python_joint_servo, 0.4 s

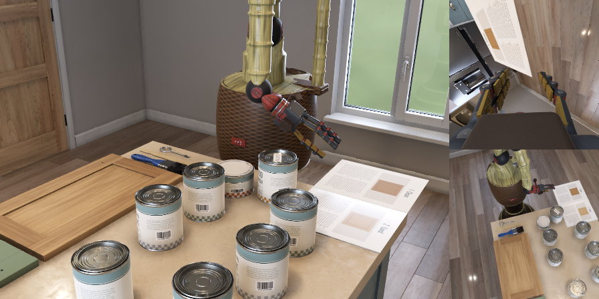R joints -27 4 62 110 95 52 -59, 238 353 62, -25 76 -60, -23 -65 -72, 66. Torso joints 331. Camera 1634 920 677, -76 -52 -39, -56 83 0
arm.servo_j([-0.473, 0.065, 1.081, 1.916, 1.661, 0.915, -1.038])
arm.gripper.move(0.066)
torso.move(0.331)

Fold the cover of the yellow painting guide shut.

arm.servo_j([-0.492, 0.115, 1.142, 1.853, 1.723, 0.920, -1.106])
